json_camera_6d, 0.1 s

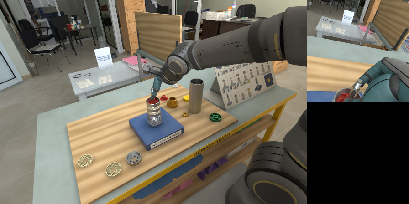R -2 -27 593, -36 77 53, 2 -56 83, 7, tips 12 25 104, 13 53 105, 6 37 54. Base. Camera 1273, -7 -83 -56
{"arm": {"position": [-0.002, -0.027, 0.593], "rotation": [-0.934, -0.307, -0.182, 0.023, -0.560, 0.828], "gripper": 0.007, "thumb": [0.012, 0.025, 0.104], "index": [0.013, 0.053, 0.105], "middle": [0.006, 0.037, 0.054]}, "base": [0.000, 0.000, 0.000]}

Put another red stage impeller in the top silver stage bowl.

{"arm": {"position": [-0.006, -0.057, 0.571], "rotation": [-0.933, -0.310, -0.184, 0.024, -0.562, 0.826], "gripper": 0.020, "thumb": [0.012, 0.014, 0.104], "index": [0.013, 0.064, 0.105], "middle": [0.006, 0.037, 0.057]}, "base": [0.000, 0.000, 0.000]}
